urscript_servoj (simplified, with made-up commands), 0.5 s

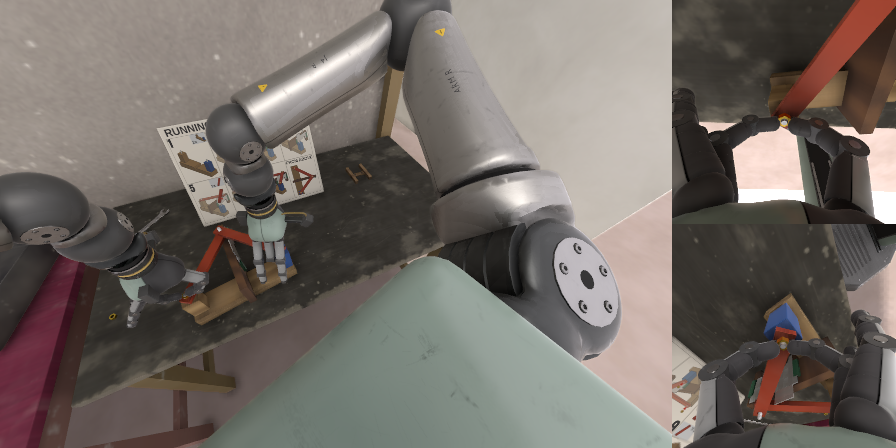R joints 116 30 -113 123 -70 14 39, 430 -125 114, 0 -1 -100, -78 62 -1, 7, tips 0 -14 128, 23 80 144, 0 11 130, -23 81 143. L joints 125 19 -128 117 -53 19 -104, 458 93 104, 0 0 -100, -29 -96 0, 8, tips 0 14 128, 23 -97 134, 0 -12 129, -23 -97 134. Torso joints 687. Base. Camera 112 -49 586, 48 -39 -79, -63 -78 0
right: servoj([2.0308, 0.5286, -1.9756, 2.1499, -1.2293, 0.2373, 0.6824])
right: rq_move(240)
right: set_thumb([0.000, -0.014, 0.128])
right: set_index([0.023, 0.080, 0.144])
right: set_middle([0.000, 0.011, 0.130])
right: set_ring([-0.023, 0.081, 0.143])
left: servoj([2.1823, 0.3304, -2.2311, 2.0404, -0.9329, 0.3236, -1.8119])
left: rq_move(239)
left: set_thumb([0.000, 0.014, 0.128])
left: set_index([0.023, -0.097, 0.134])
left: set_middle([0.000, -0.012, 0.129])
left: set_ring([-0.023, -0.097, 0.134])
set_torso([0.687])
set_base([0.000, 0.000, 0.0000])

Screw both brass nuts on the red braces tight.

right: servoj([2.0073, 0.5339, -1.9474, 2.1420, -1.2547, 0.2316, 0.9977])
right: rq_move(255)
right: set_thumb([0.000, -0.009, 0.127])
right: set_index([0.023, 0.078, 0.145])
right: set_middle([0.000, 0.003, 0.126])
right: set_ring([-0.023, 0.079, 0.145])
left: servoj([2.2190, 0.3042, -2.2859, 2.0434, -0.8638, 0.3345, -2.5831])
left: rq_move(255)
left: set_thumb([0.000, 0.011, 0.127])
left: set_index([0.023, -0.096, 0.135])
left: set_middle([0.000, -0.009, 0.128])
set_torso([0.686])
set_base([0.000, 0.000, -0.0002])
